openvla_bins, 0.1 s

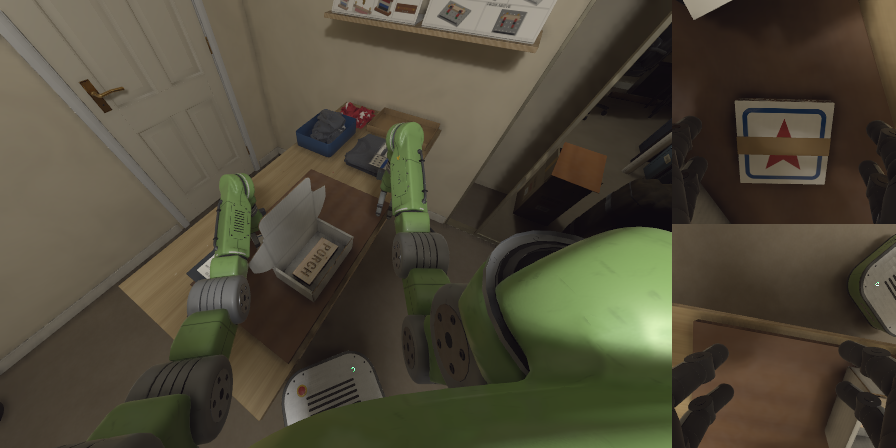R 179 -71 786, 0 59 81, -34 76 -56, 86, tips 18 -51 147, 18 51 146, -18 52 146, -18 -51 146. L -277 49 826, -1 59 81, -51 -69 51, 126, tips 18 73 147, 18 -73 147, -18 -73 147, -18 73 147. Base. Camera 1542, 0 -59 -81

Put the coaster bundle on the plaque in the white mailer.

127 128 128 128 128 128 175 128 128 128 128 128 128 128 128 128 128 128 128 127 128 128 128 128 128 255 128 128 128 128 128 128 128 128 128 128 128 128 128 128 128
